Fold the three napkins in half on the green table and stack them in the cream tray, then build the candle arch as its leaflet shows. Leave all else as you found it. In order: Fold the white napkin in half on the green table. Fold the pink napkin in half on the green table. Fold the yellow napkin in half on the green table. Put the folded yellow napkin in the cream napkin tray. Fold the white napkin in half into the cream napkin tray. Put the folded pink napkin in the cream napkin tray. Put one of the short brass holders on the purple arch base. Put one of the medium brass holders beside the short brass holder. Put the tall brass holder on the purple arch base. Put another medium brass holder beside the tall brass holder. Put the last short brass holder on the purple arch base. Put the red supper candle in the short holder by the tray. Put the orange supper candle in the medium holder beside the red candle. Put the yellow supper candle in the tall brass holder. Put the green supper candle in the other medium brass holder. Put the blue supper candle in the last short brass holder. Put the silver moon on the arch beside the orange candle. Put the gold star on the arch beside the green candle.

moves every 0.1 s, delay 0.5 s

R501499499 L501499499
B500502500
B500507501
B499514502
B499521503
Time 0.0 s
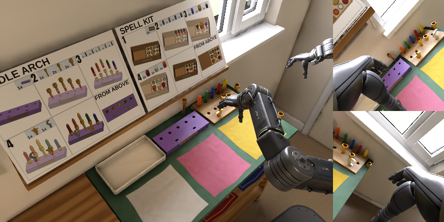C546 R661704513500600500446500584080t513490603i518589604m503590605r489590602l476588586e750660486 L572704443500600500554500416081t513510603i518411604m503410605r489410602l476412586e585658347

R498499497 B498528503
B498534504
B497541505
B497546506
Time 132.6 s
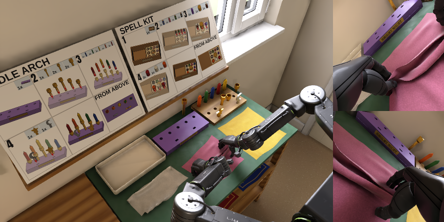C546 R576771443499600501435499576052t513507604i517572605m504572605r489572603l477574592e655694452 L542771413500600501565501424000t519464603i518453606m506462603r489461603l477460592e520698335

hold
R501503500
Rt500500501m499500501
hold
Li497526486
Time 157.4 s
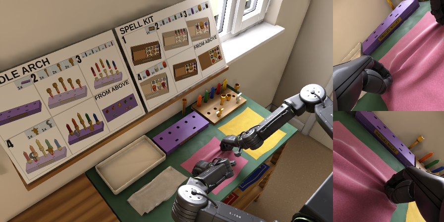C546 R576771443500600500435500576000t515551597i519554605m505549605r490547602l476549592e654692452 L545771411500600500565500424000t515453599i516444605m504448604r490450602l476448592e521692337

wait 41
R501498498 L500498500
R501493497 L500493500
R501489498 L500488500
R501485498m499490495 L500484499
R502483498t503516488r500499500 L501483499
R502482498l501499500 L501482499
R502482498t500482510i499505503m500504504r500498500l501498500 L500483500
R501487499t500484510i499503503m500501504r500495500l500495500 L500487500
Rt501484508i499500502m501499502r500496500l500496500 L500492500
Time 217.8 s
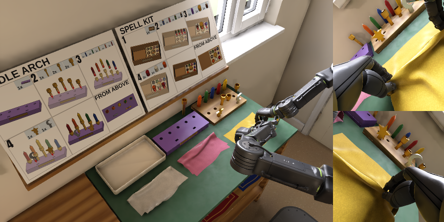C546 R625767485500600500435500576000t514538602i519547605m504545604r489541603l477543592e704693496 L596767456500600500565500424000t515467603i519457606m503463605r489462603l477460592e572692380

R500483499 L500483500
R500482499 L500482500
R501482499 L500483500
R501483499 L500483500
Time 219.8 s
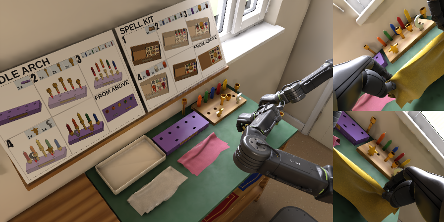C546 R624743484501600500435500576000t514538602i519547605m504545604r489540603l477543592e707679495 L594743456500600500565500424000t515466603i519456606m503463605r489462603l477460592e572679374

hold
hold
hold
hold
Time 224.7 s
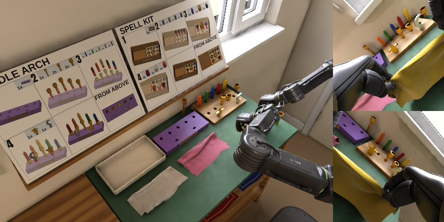C546 R624745485500600500435500576000t514538602i519547605m504545604r489540603l477543592e707680495 L593745457500600500565500424000t515466603i519456606m503463605r489462603l477460592e572679375

R496512508 L495512508
R495512509498500498500 L494512509498500498500
R494512509 L493512509498500498500
R493511510498500498500 L493512510498500498500
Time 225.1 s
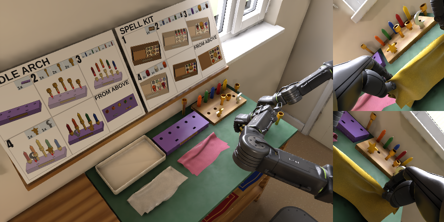C546 R623749487500600500435500576000t515538602i519547605m504545604r489540603l477543592e707683496 L592749459500600500565500424000t515466603i519456606m503463605r489462603l477460592e572682377

R493512510498500499500e490505498 L492513510498500498500
R493512510498500498500 L492512510498500498500
R493512510498500498500 L492513509498500498500
R493512510498500498500 L492512509498500498500e504506511
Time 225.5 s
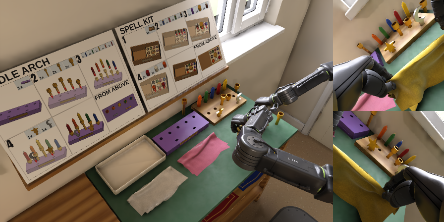C546 R621754490502600498435503576000t515538602i519547605m504545604r489540603l477543592e705686496 L589753463502600498565497424000t515466603i519456606m503463605r489462603l477460592e573685380

R493512509498500499500 L493512510
R493511509498500499500 L492511510498500499500
R493511509498500499500 L493511509498500498500
R492510510498500498500 L492510509498500498500
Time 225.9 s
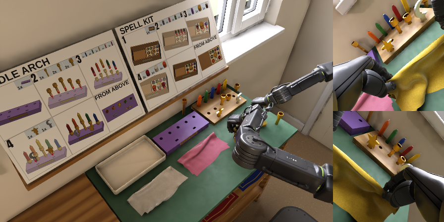C546 R619757493504600495435506576000t515538602i519547605m504545604r489540603l477543592e703687495 L587757466504600495565493424000t515466603i519456606m503463605r489462603l477460592e573687382

R493510509498500498500 L492509509498500498500
R493509508498500498500 L493509509
R493508508498500499500 L494508508498500499500
R494507508498500499500 L493508508498500499500
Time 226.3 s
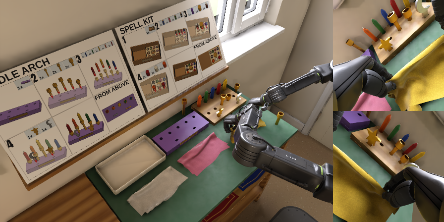C546 R616762496506600493435509575000t515538602i519547605m504545604r489540603l477543592e700690495 L584762469506600492565490424000t515466603i519456606m503463605r489462603l477460592e575689386

R494507508498500499500 L494507507498500498500
R494506508 L494507507
R494506507499500499500 L494506507499500498500
R496504504499500499500 L496504505
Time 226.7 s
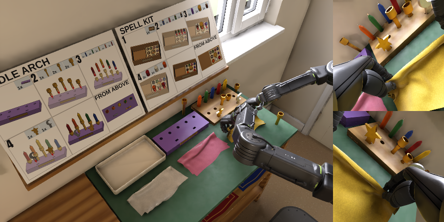C546 R613765500509599490435513575000t515538602i519547605m504545604r489540603l477543592e697692494 L582765472509599490564487424000t515466603i519456606m503463605r489462603l477460592e576692389

R498502502 L498502502
hold
hold
hold
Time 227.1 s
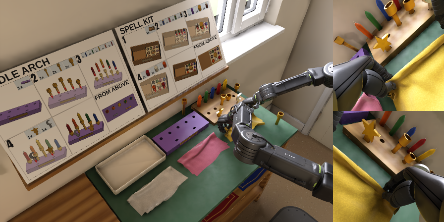C546 R611768502510599488435516575000t515538602i519547605m504545604r489540603l477543592e694695493 L579768475511599487564484425000t515466603i519456606m503463605r489462603l477460592e577694392

hold
hold
hold
hold
hold
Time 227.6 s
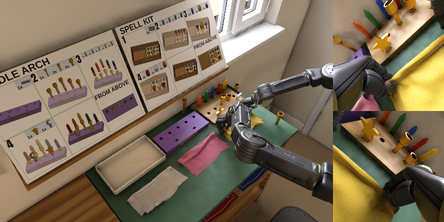C546 R610769503511599487436517575000t515538602i519547605m504545604r489540603l477543592e693696492 L579769476512598487564483425000t515466603i519456606m503463605r489462603l477460592e578695393

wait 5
Rt504532478 L501499499500499501500t504464477i495527484
Rt502525486i497482492m500493497r500502500l500502500 L500499499t502471484i496521489m501507495r500498500l500498500
R501499500501501499500t500504498i498496498m499502500r500510501l499507500 Lt499490496i498505497m500495499r500494499l499493500
R500499500t498494502i498501500m499504501r500509500l501505500 L499499500t498499501i499500499m500493500r500493500l499494500
R499499501t498485502i498507500m500510501r500511499l501508500 L499499501t498507501i499492500m500488500r500491500l499490500
R499498501500500500500t498489502i499503500m500505501r500502499l500504500 L498499502t498505502i499498499m500492501r500495500l501496500
R499498502t499490501i499506500m500507500r500506500l500507500 Lt499510501i499493499m500490501r500492500l501493500
R499498502t500498500i500502500m500501500r500502500l500504500 L499498501t500503500i500499499m500498500r500496500l501497500
R499497501t500494500i500506500m500506500r500508500l500508500 L499497501t500506500i500494500m500495500r500492500l500493500
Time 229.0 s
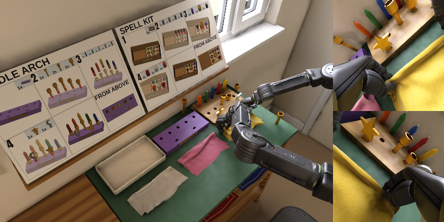C546 R610769504511599487436517575000t515538603i520548605m504545604r489543603l477545592e693696492 L578769476511599487564483425000t515465603i519455606m504461605r489460602l477458592e578695393

R499496501t500499500i500502500m500501500r500502500l500503500 L499496502t500501500i500498501m500499500r500497500l500497500
R499494501501500501500t500494500i500506500m500506500r500507500l500507500 L499494502t500506500i500494500m500494500r500493500l500493500
R499492501502500502500t500498500i500502500m500502500r500501500l500502500 L499492501501500502500t500502500i500499500m500499500r500499500l500498500
R500489501503500503500t500494500i500506500m500506500r500506500l500506500 L500489501503500503500t500507500i500494500m500494500r500494500l500494500e500493499
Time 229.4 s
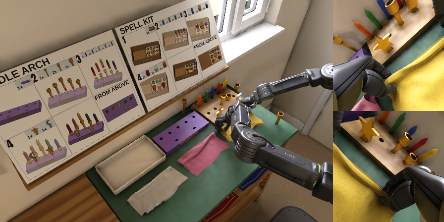C546 R610768504511599487436517575017t512524605i517554605m503554605r489553602l477554592e692696492 L578768477511599487564483425012t512473605i517449605m503448606r489450602l477448592e578696394

R500487500504500503500e502491501 L500486500504500504500t500507500i500493500m500493500r500493500l500493500e500489498
R501484499504500503500 L502484498504500503500e498489495
R503483497504500504500t501500500i500499500m500499500r500499500l500499500 L502482496504500504500t500500499i501500500m500501500r500501500l500500499
R505482494504500504500m500499500 L505483494504500504500t500500499i500501500m500501500r500501500l500501500
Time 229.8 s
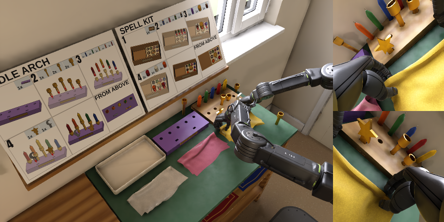C546 R609767505511599488436517575025t512520605i518559605m503559605r489559602l477561592e692696492 L577767478511599487564483425021t512477605i517444605m503444605r489443602l477442592e579695394

R508484490505500504500t500504500i500497500m500497500r500497500l500498500 L508484491505500504500t500497500i500502500m500503500r500502500l500501500
R511487486505500504500t500505499m500499499r500497500l500497500 L512487487505500504500t500495500i500502500m500501500r500502500l500503500
R514491483504500504500t501515497i500493499m500496499r500494500l500494500 L514490484505500503500t501486498i500506499m500503499r500505500l500506500
R515494482503500503500t500504500i500495500m500495500l500496500 L515494482504500503500t500497500i500505500m500504500l500504500
